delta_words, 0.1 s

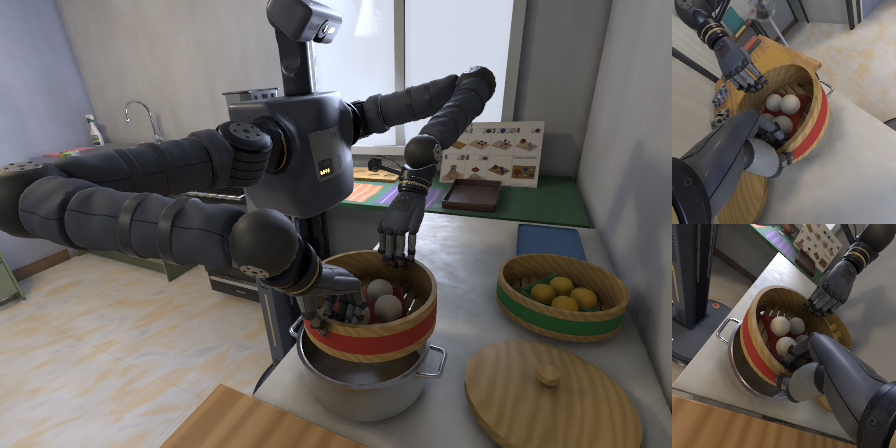R -44 351 422, 0 100 0, 56 0 83, 1, tips 16 40 122, 22 56 124, 4 57 124, -13 59 122, -28 62 109. L 90 349 610, 0 100 0, 58 0 82, 1, tips 15 -38 123, 21 -54 124, 5 -55 123, -12 -57 122, -27 -61 110. Base. Camera 521, -3 39 92, 100 8 0

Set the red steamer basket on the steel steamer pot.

R left 9 down 3 near 13 tipaway 0 close 1t502524488i499488495m500496498r500498499l500497499 L left 10 down 2 near 14 tipaway 0 close 1t505473487i499510496m500504498r500501499l499503499
